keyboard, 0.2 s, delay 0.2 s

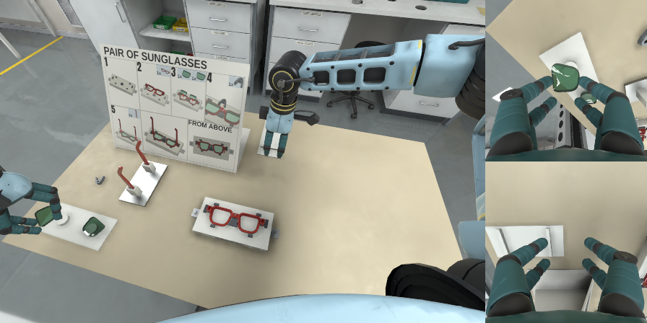R 95 459 392, 0 100 0, -24 0 -97, 52, tips 19 -34 131, 19 34 131, -19 34 131, -19 -34 131. L -463 472 175, 19 97 -17, 70 0 71, 35, tips 19 25 131, 19 -27 131, -19 -22 131, -19 21 130. Base. Camera 535, 0 81 58, 100 0 0

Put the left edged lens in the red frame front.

L> d2 r9 s4 e1 x15
